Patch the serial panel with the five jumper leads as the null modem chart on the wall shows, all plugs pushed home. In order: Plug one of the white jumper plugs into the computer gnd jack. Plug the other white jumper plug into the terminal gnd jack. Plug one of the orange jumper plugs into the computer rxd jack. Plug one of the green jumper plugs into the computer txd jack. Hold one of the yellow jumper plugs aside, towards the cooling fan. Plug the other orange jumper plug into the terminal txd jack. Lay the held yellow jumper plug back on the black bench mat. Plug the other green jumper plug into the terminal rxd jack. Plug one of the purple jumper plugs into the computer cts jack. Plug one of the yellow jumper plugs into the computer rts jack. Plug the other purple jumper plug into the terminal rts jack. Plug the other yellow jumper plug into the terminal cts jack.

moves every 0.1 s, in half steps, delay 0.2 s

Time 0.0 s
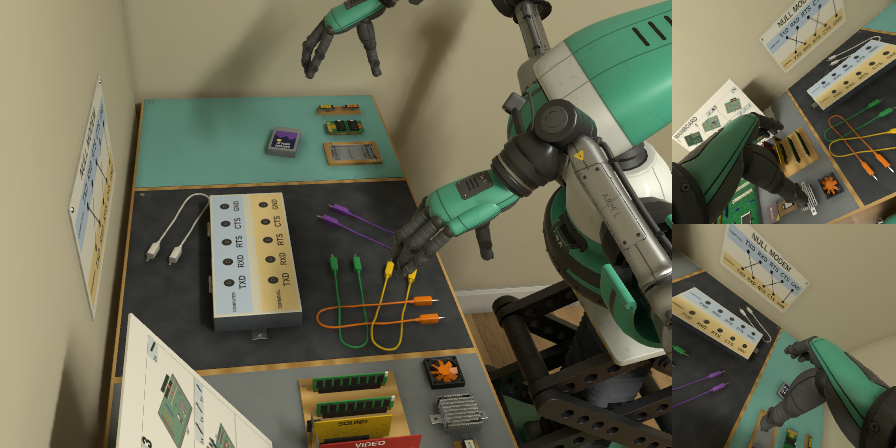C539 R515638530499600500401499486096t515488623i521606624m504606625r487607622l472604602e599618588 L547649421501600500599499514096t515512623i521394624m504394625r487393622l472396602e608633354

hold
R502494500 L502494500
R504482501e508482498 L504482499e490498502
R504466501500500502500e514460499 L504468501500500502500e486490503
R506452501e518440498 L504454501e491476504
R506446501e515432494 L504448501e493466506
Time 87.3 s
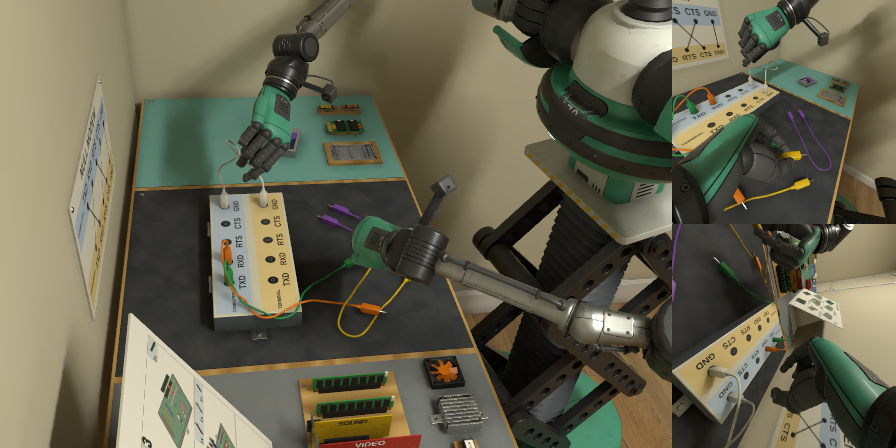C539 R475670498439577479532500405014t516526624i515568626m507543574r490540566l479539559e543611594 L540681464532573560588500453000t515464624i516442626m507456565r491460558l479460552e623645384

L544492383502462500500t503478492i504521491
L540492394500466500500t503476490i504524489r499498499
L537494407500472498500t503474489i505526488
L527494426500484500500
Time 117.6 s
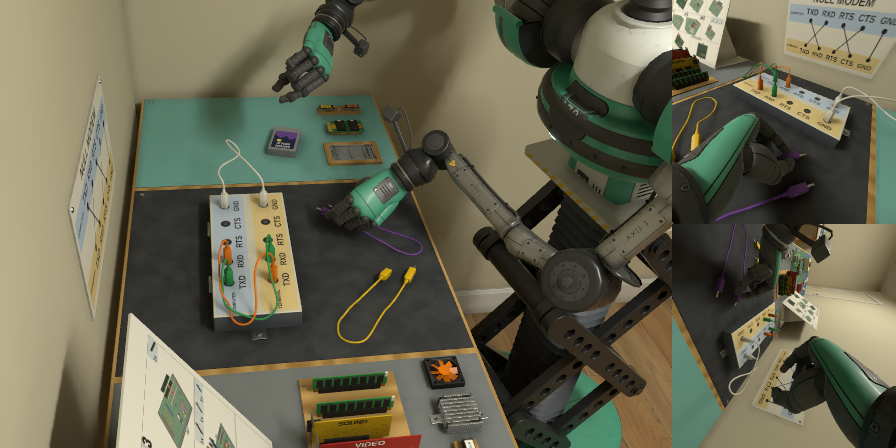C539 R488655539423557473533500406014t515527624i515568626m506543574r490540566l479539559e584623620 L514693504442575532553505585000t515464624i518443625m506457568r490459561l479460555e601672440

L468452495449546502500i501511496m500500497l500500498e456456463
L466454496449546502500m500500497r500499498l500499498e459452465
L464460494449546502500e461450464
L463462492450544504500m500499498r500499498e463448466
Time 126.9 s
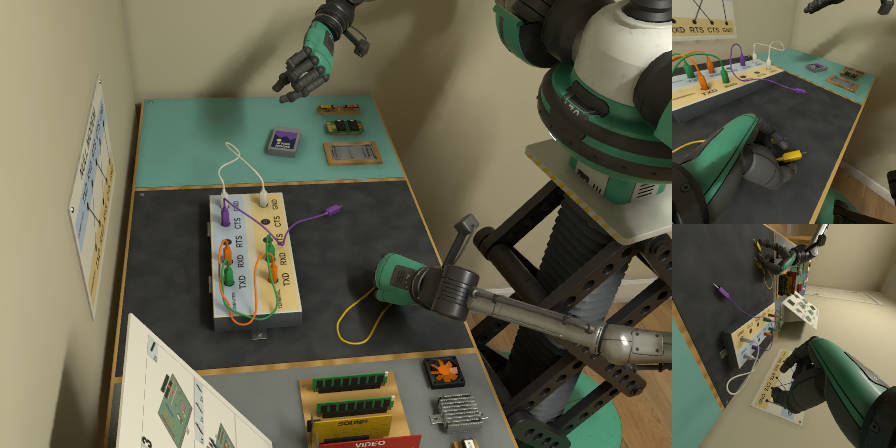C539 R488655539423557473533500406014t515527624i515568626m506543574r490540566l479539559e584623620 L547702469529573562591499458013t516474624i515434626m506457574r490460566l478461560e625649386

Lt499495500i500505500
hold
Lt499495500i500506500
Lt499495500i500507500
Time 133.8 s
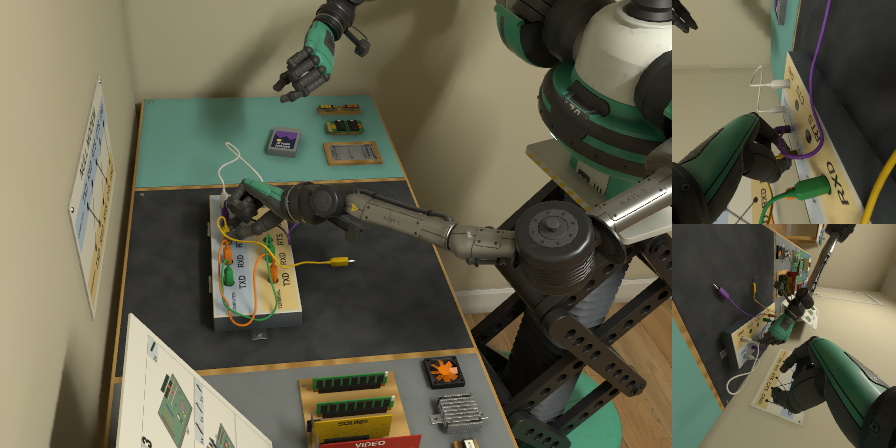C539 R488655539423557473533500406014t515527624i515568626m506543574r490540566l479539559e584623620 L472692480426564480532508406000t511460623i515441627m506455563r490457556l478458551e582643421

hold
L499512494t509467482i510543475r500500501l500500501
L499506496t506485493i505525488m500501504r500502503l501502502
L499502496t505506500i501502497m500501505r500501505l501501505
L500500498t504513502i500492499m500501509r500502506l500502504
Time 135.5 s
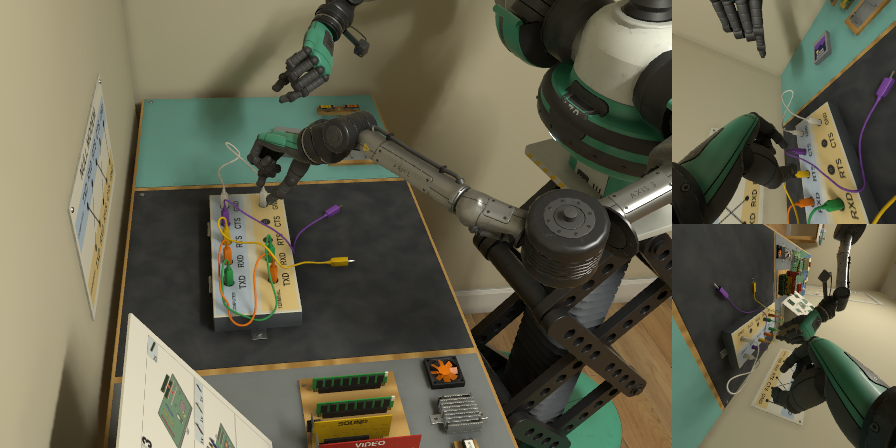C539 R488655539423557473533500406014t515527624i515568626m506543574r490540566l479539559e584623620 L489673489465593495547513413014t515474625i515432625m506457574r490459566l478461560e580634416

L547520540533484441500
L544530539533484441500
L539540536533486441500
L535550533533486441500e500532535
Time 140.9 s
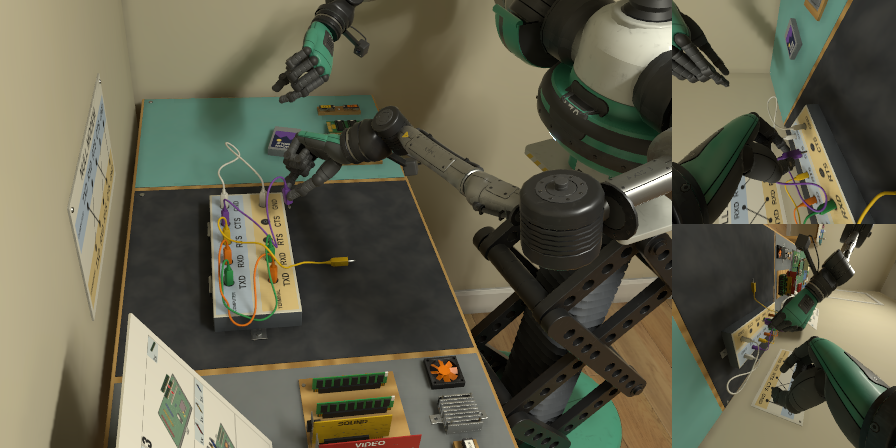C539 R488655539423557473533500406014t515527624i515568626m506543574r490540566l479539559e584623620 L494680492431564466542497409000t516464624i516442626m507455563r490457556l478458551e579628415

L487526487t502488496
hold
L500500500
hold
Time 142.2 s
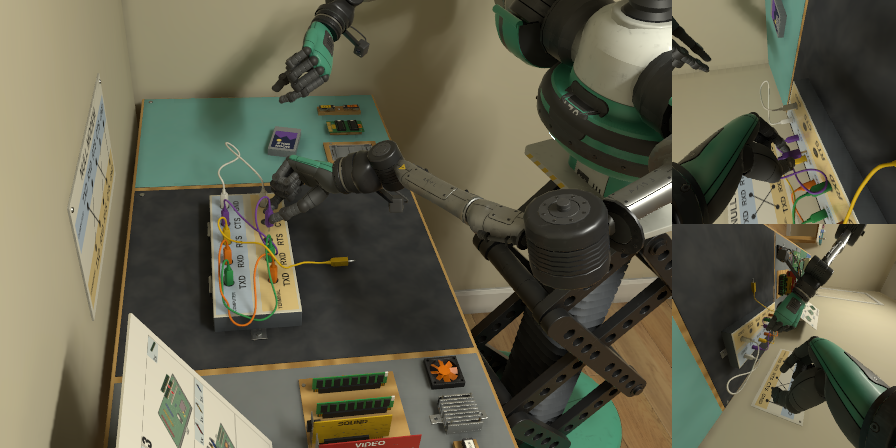C539 R488655539423557473533500406014t515527624i515568626m506543574r490540566l479539559e584623620 L489684484427558464545501410000t516464624i516442626m507455563r490457556l478458551e582633412

hold
L502510500499498504500
L502520500498496509500
L502520500t501486495i502514495
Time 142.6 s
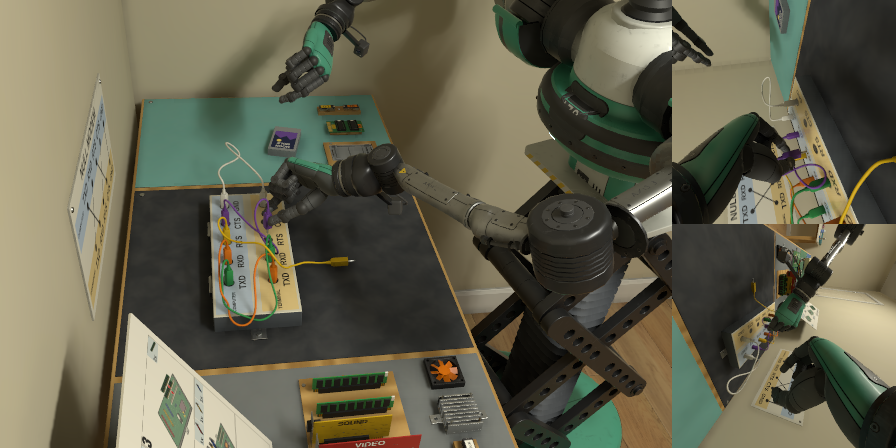C539 R488655539423557473533500406014t515527624i515568626m506543574r490540566l479539559e584623620 L489684483427558464545503411000t516464624i516442626m507455563r490457556l478458551e582634412

L500512500499498504500t501488496i502513496
L500508500500500502500
L502508500
L500508498
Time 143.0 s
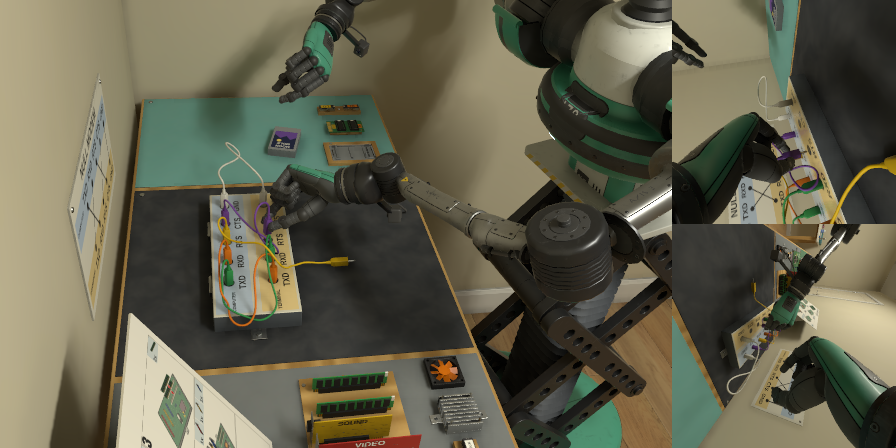C539 R488655539423557473533500406014t515527624i515568626m506543574r490540566l479539559e584623620 L489687483425554462547504412000t516464624i516442626m507455563r490457556l478458551e583638413

L500508498
L500506500t502488496i502513495
Lt502486495i502514494
Lt503484494i503517493
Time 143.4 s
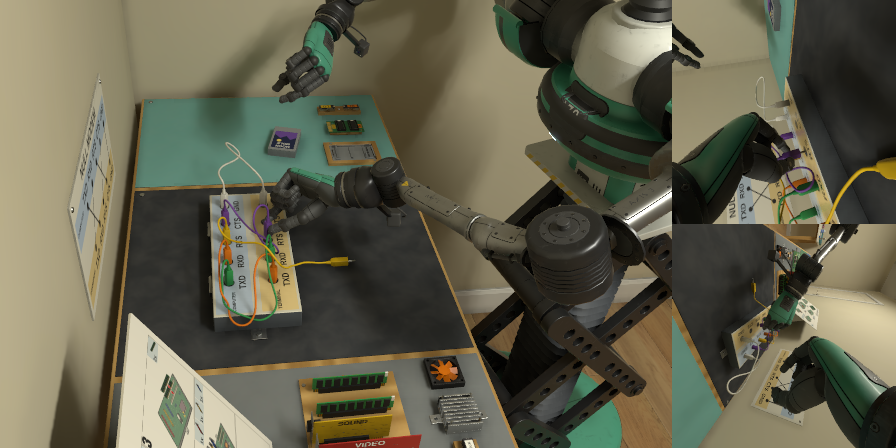C539 R488655539423557473533500406014t515527624i515568626m506543574r490540566l479539559e584623620 L489689483425554463547504412000t516464624i516442626m507455563r490457556l478458551e583639413

Lt503481493i504519492
L500502498t504475490i505525489
L499508496t505464481i507535479m500500501r500500501
L500514492t505461478i506539475
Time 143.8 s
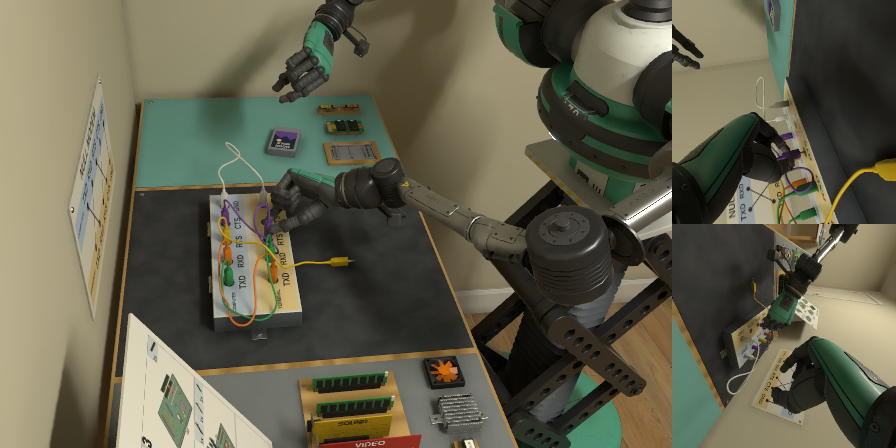C539 R488655539423557473533500406014t515527624i515568626m506543574r490540566l479539559e584623620 L489689483425554463547504412000t516463624i518442626m507455563r490457556l478458551e583639413

L500518492t506461477
L500522492r500500499
L500528492t507462478i509540475m500500499
L500530490
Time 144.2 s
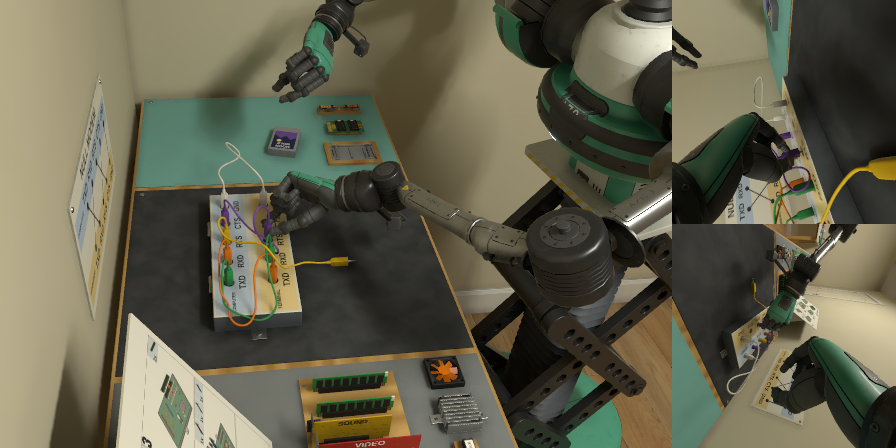C539 R488655539423557473533500406014t515527624i515568626m506543574r490540566l479539559e584623620 L489691482424554463546505411000t515461623i516442625m507455563r490457556l478458551e584640413

L500526490t507464480
L500524490
L500522490t508465479
hold
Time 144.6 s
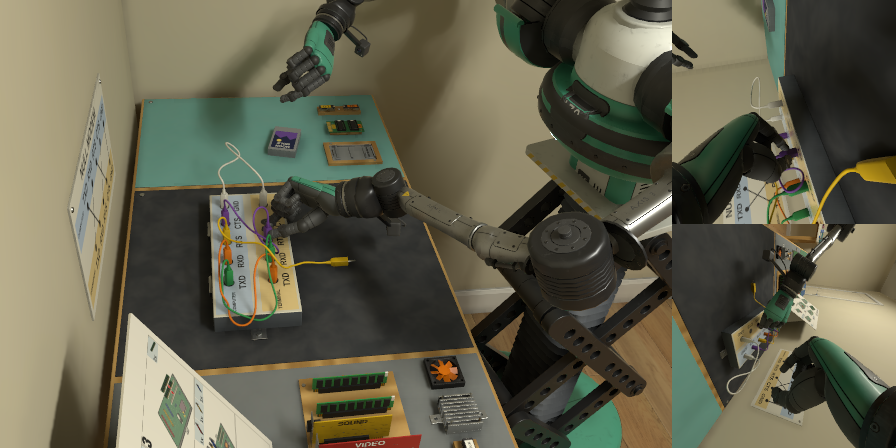C539 R488655539423557473533500406014t515527624i515568626m506543574r490540566l479539559e584623620 L489692482424554463546505411000t513459622i515439626m507455563r490457556l478458551e585642413

hold
hold
L499512494t507474487i507535483
L499506496t502491497i502513496e494490501
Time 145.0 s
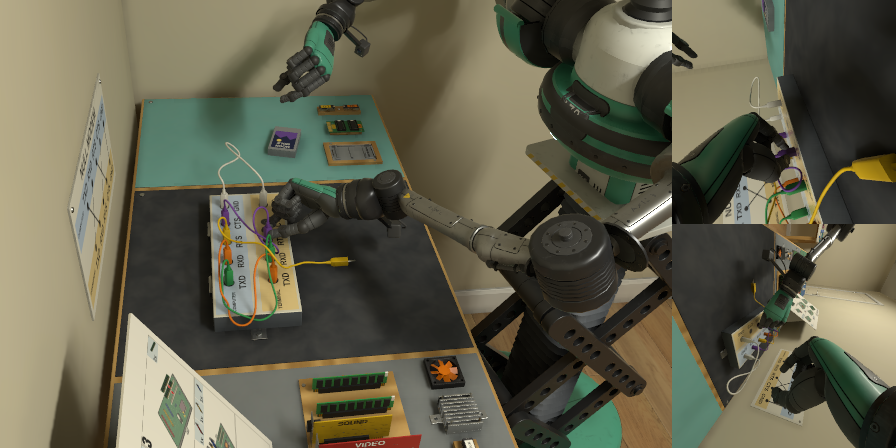C539 R488655539423557473533500406014t515527624i515568626m506543574r490540566l479539559e584623620 L489693482424554464546505411000t511457622i515438626m507455562r490457556l478458551e585642413

L500502498t500501500i500499500
L500500498t500501500
L500498500t500502500i500499500
R501500498 L502494501t500502500i500499500
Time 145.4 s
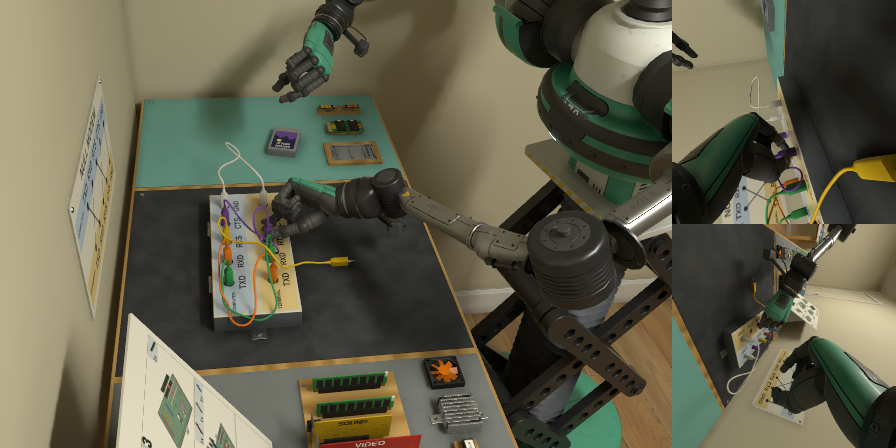C539 R488655539423557473533500406014t515527624i515568626m506543574r490540566l479539559e584623620 L489693482425554463547504412000t511459622i515435626m507455562r490457556l478458551e584641413

R513504485501500498500 L514484505t501508500i500496499m500500502r500501502l500501501
R525510467502500493500 L529472508t502511502i500494499r500503503
R538514446507500480500 L548454505500504500500t503511502m500501507r500502506l501502505
R545520430512500464500 L561440496500512498500i500500499r500501504l501501503
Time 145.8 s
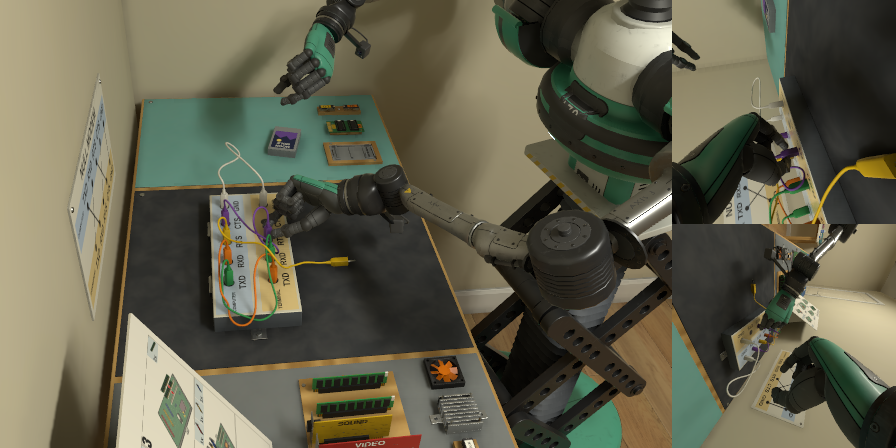C539 R490656536424559473533500406014t515527624i515568626m506543574r490540566l479539559e583623620 L492690483425555463547504412007t512466622i515432626m507455564r490459557l478459552e585639411

R547522421517500449500 L566426468498524499500t502504501i500503500m499500506r500500503l501501506
R543526420521502442500 L566424439497536497500m499500506r500499504e558410398
R538526419522502437500 L553428411497542497500m500501504l500501504e576388396
R536530419520502438500 L539434396499544494500m500500503l500500502
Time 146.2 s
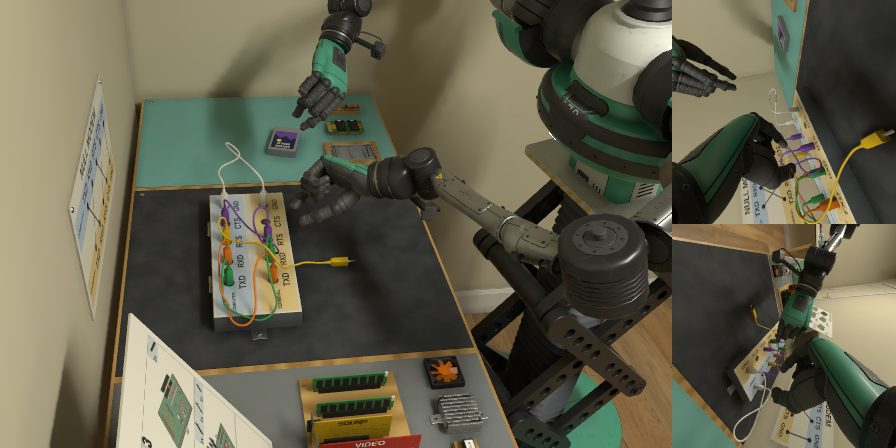C539 R500661521446582482533500406014t515527624i515568626m506543574r490540566l479539559e568613615 L505676478420555474532502405015t514473624i515432625m506456571r490460562l479461557e592628396

R531530425519502442500 L522446394499542494500r500500502
R527530432516500447500 L509454399499538496500
R523534431516500447500e419472404 L495462401500534498500r500501501e522408499
R519540425518502444500 L484468397500532498500e526426504
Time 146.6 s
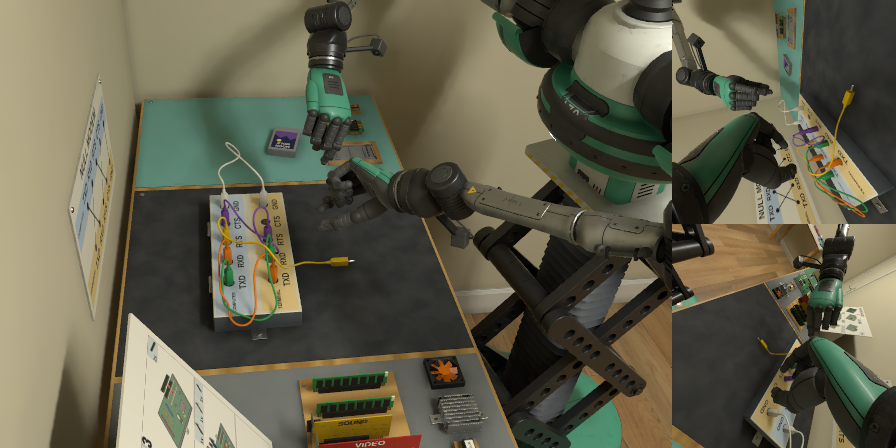C539 R508668506484599495532500405014t515527624i515568626m506543574r490540566l479539559e548604599 L511666458418557497504501400014t515474625i515432626m506456574r490459566l479461559e607602384

R515546418521502442500 L483482395496528493500e501406531
R512552413521500440500e433552368 L482482406497518495500e494430528
R506560414516500447500e451580374 L482486451
R498576424511502460500e471600386 L493500479
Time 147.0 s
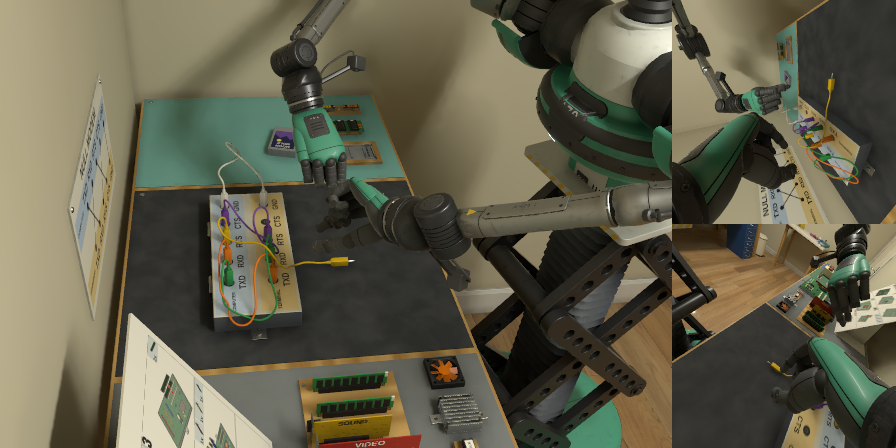C539 R513677490525596509532501405014t515527624i515568626m506543574r490540566l479539559e533605574 L508661440419558511486500401014t515474625i515433626m506456574r490460566l479461559e609587387

R488572441507502478500e488584406
R486566466 L502500500
R486544485500500500500
R491520496
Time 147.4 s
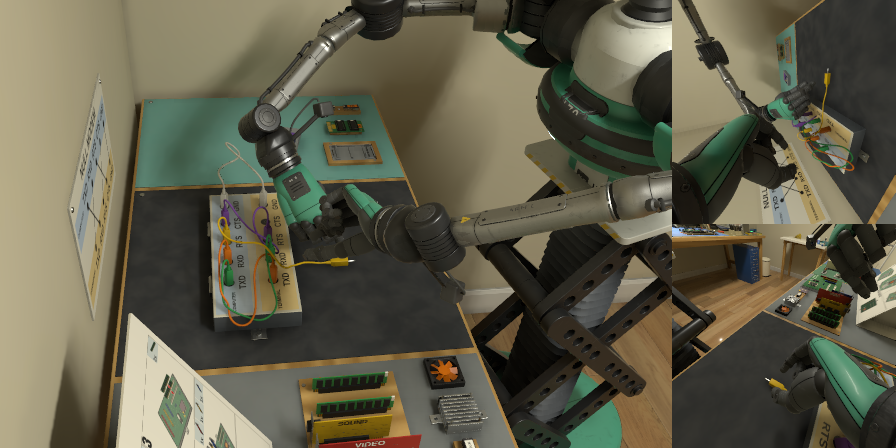C539 R513691478545588515532500405014t515527624i515568626m506543574r490540566l479539559e529622553 L507661438420558512486500401014t515474625i515433626m506456574r490460566l479461559e608587387

hold
hold
hold
hold
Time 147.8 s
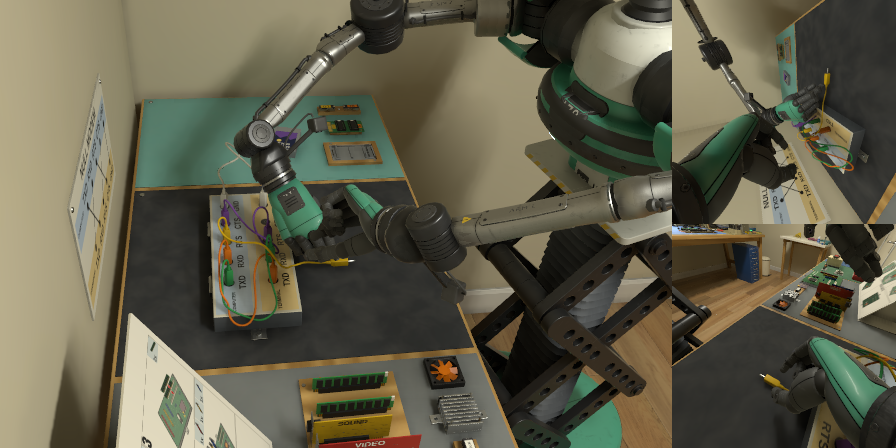C539 R512694478544588515532500405014t515527624i515568626m506543574r490540566l479539559e529624552 L507661438420558512486500401014t515474625i515433626m506456574r490460566l479461559e609587387

hold
R498498500
hold
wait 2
R508510498
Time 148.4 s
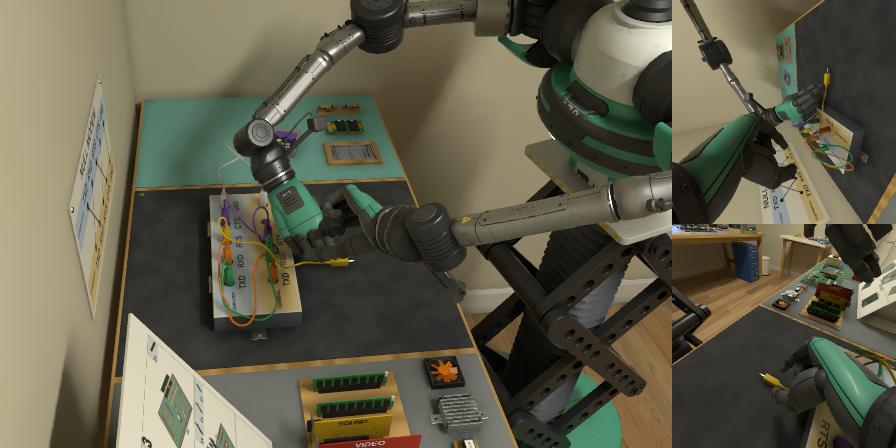C539 R511694478544589515532500405014t515527624i515568626m506543574r490540566l479539559e529624552 L507661438420558512486500401014t515474625i515433626m506456574r490460566l479461559e609587387

R516520496
R518528496
R512528497500502500500
R506524499
R502518500
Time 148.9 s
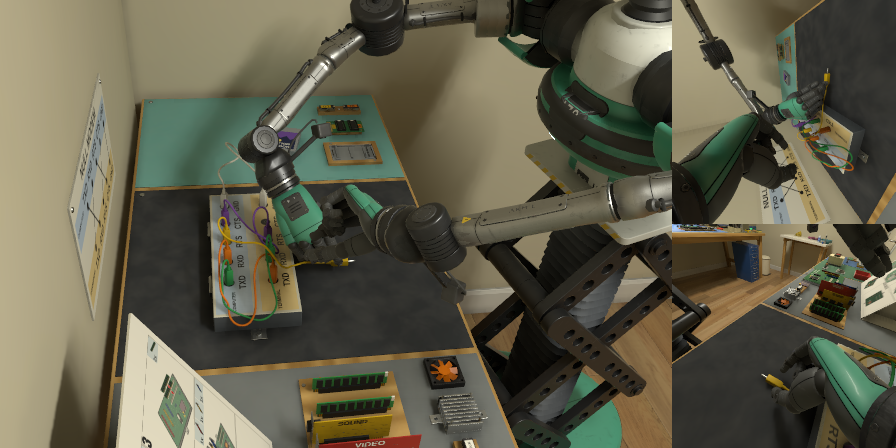C539 R514698477544588515532500405014t515527624i515568626m506543574r490540566l479539559e530627552 L507661438420558512486500401014t515474625i515433626m506456574r490460566l479461559e609587387

R500510500
hold
R500504502
hold
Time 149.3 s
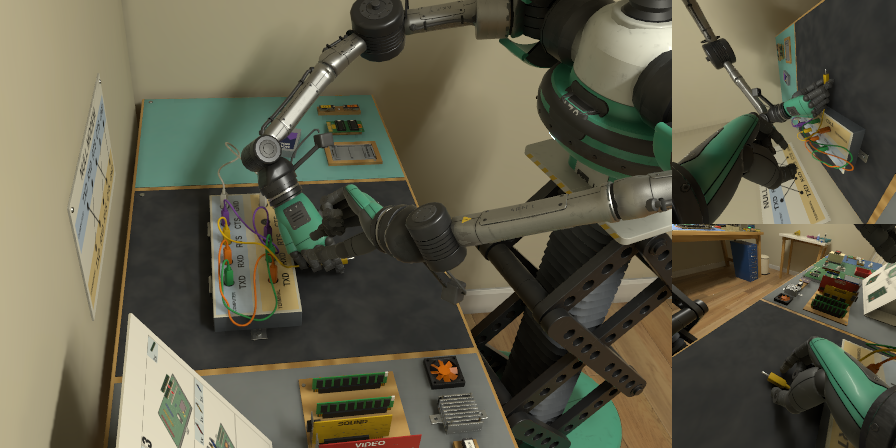C539 R514701477544589514531500405014t515526624i515568626m506543574r490540566l479539559e530628551 L507661438420558512486500401014t515474625i515433626m506456574r490460566l479461559e609587387

Rt500502500i500496500
Rt500504500i500494500
hold
Rt499504500i500492499
Rt499504500i500492499
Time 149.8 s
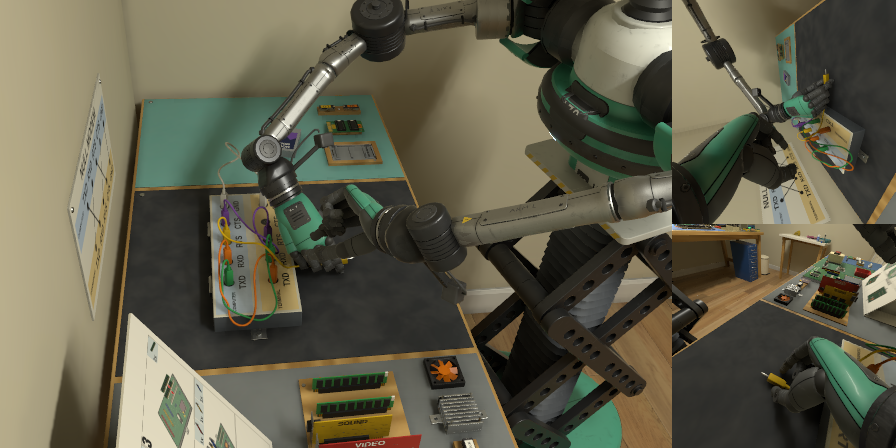C539 R514701476544589514531500405010t516529624i515565626m506543574r490540566l479539559e530628551 L507661438420558512486500401014t515474625i515433626m506456574r490460566l479461559e609587387

Ri500493499
Rt499504500i500495500
Rt499504500i500495500
Rt500504499i501495499
